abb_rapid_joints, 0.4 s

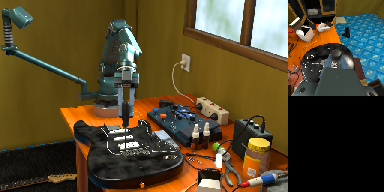R joints 1 25 92 -33 26 45, 457 -95 905, 64 -25 -73, -35 -94 1, 23. Camera 1474 -485 1359, -86 38 -34, 40 92 3
MoveAbsJ [0.8,24.9,91.8,-32.9,25.8,44.9], vmax, fine, tool0;
g_MoveTo 22.8;

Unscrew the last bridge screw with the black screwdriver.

MoveAbsJ [-8.8,37.4,72.3,-45.9,54.8,81.4], vmax, fine, tool0;
g_MoveTo 0.0;
